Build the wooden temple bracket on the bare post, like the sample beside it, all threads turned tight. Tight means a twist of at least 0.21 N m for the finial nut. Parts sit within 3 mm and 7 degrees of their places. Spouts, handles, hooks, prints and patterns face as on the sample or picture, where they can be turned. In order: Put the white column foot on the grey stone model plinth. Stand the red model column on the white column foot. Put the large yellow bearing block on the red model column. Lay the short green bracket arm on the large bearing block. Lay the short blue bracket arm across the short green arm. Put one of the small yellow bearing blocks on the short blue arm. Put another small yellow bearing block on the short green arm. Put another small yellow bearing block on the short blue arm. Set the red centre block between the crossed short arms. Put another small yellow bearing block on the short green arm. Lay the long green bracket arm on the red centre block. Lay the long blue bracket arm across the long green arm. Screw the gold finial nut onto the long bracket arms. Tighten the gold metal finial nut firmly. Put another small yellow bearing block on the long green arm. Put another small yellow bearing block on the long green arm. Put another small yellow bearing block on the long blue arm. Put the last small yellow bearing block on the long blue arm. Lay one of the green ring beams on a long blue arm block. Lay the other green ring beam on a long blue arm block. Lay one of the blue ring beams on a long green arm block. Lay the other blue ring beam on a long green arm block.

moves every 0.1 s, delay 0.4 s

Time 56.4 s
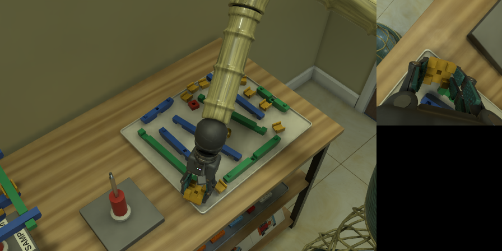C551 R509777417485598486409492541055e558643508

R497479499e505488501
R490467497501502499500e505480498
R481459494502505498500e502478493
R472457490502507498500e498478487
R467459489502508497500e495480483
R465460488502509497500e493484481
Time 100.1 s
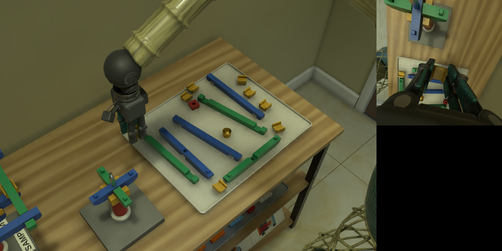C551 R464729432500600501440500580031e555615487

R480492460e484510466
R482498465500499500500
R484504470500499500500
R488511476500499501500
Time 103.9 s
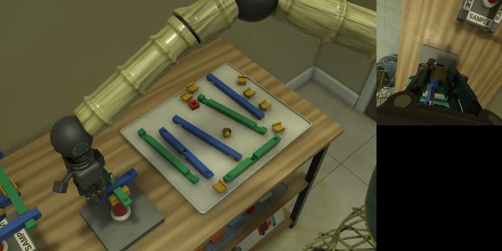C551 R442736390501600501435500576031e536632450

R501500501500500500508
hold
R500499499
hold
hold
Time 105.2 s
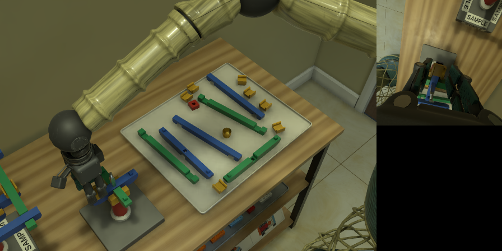C551 R443730391501600501435500576047e537630451

R522507548e517493543
R522512549500499500500e518495542
R523515548
R523516548500499499500
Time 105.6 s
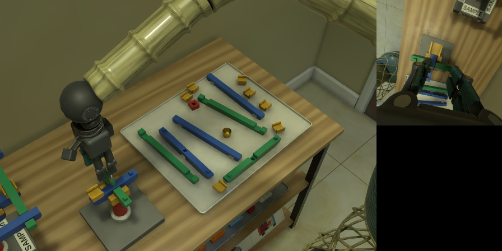C551 R449722404500600501435499576047e543620462

R522517547
R521518548e518503536
R522518547500499500500e519505536
R522518547e520504534
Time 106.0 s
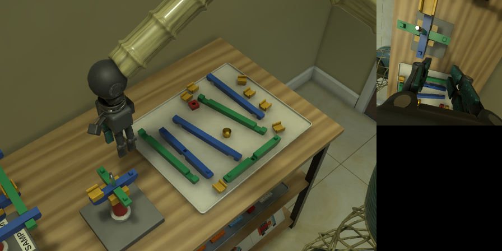C551 R459728426500600501435499576047e551617480

R522517546e520504532
R522517547e521505532
R522518548e522506531
R522518548500499500500e522507529
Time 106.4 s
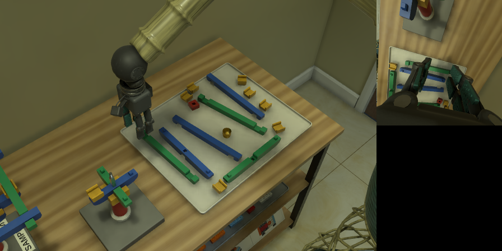C551 R468736446500600500434500575047e559618496

R522517546e523508529
R522517547e523509528
R522517546e523508526
R522518547500499499500e523510525
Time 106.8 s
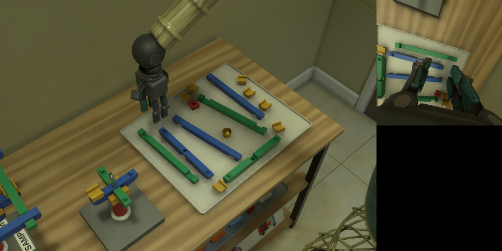C551 R478744467500600500433500575047e568620510

R522518547e524511525
R522518547e524512524
R522517546e525511523
R521517544501499500500e524511521
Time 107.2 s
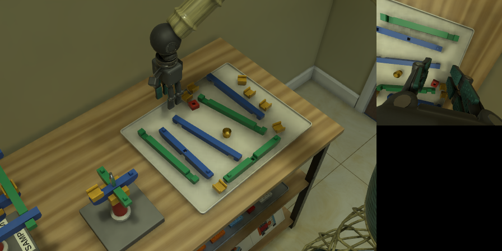C551 R487751488500600500433500574047e579624522

R519516542e523511519
R517513537
R515511531
R511510523
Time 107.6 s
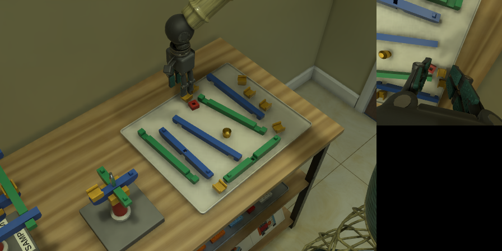C551 R497759508501600500432501573047e589629533

R509512518
R505515511
R502518505e499512503
R501516502
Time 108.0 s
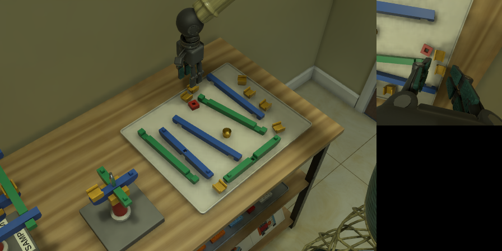C551 R504765524501600500431500573047e598633540

R501511500
R500505499
R500502499
hold
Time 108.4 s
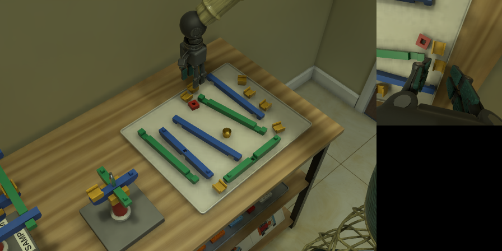C551 R506772528501600500431501573047e599638542

R500501499
hold
hold
hold
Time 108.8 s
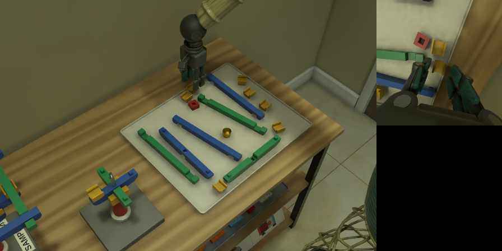C551 R506774528501600500431500573047e598640542

hold
R500506500500499501500
R499513499
R500514499
R500510499
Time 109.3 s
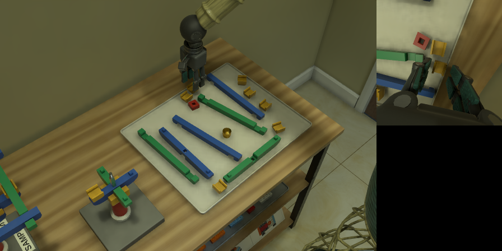C551 R506775528501600500431500573047e598640542

R500505499
hold
R500499500
R500499500500500500476
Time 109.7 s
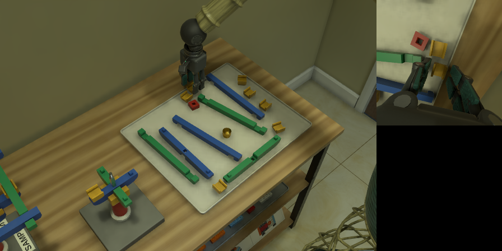C551 R506779528500600500431500572047e596642541

hold
hold
R500500499
hold
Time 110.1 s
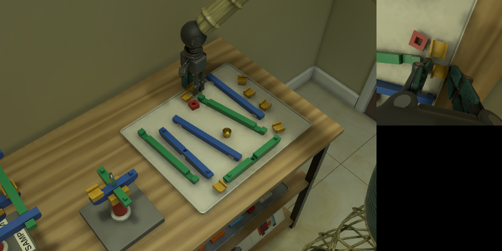C551 R506780528500600500431500572047e596643541

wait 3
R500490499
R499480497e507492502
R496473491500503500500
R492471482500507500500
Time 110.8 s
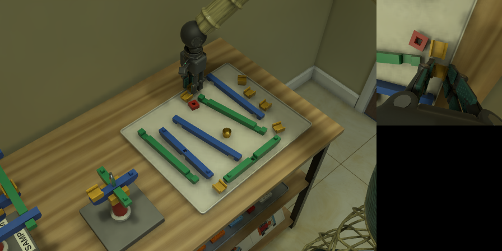C551 R506780528500600500431500572031e596643541

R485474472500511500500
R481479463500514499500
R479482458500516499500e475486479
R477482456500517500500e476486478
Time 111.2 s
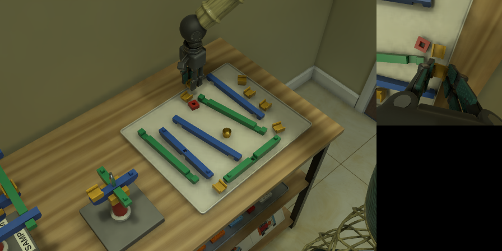C551 R505772526499600500433500574032e597639542

R477482455499518500500e475485475
R477481455499518500500e474484472
R477481455500517500500e475485472
R477481454500517500500e475485470
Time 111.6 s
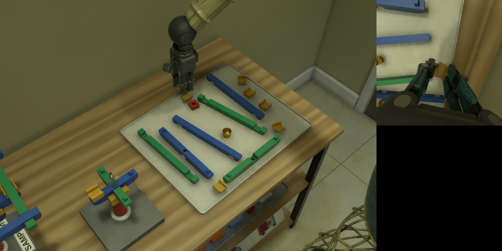C551 R496763510500600501451500587032e590631534

R477482455499518500500e476486469
R477482455499518501500e477486468
R477482456500517501500e478487467
R477482455500517500500e478489466
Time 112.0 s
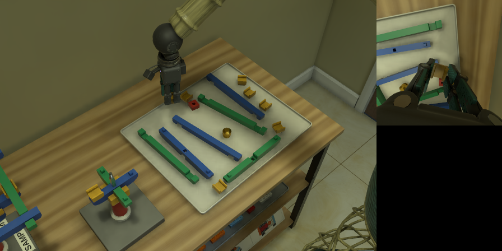C551 R486755490500600500476500597031e578624522

R477482455500518500500e479490465
R477481455500518500500e480490464
R478482456499517500500e481491464
R477481455499517501500e482492463
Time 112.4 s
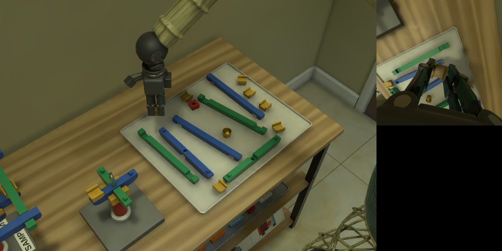C551 R476747471500600500502500600031e568617508

R476482455500518501500e483493462
R477482455500518500500e484495461
R477482456500517500500e485496461
R478483456500517500500e486497461
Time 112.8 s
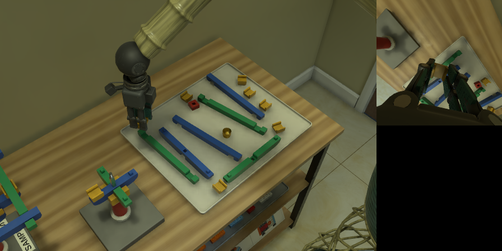C551 R467739451500600500529500596031e559613492

R479483459500516500500e488498463
R481485462499515501500e489500466
R484487467499513501500e492501472
R486489472500511501500e492502475
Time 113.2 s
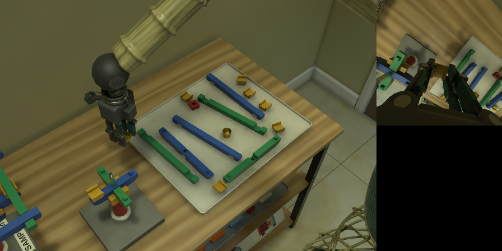C551 R456732432500600500553500585031e552611475

R489493478500508500500
R492499484500506500500
R495508490500504500500
R497514496
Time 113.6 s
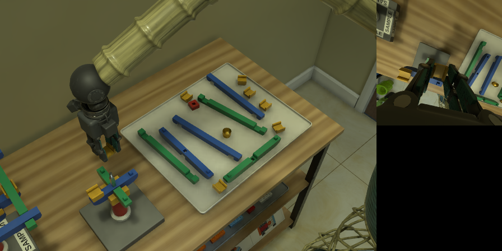C551 R448725416500600500571500571031e547611460

R499514499
R500510500
R501506500
R501503500
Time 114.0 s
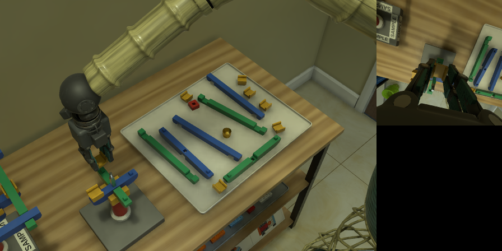C551 R445727410500600500576499565031e544613452

hold
R500501501
hold
R500500500
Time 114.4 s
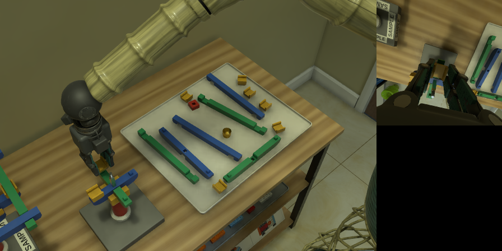C551 R445731410500600500576500565031e543615452

hold
hold
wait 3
R500501500500501500500
R501503500
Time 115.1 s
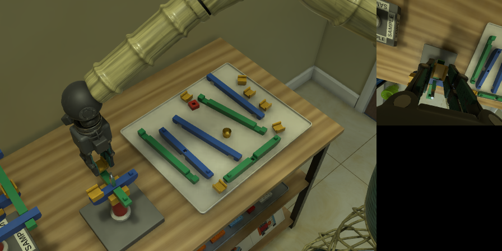C551 R445731410500600500576500565031e543615452

R501504501
R501504501500501501500
R500504500
R500504500
R500505500
R500505500
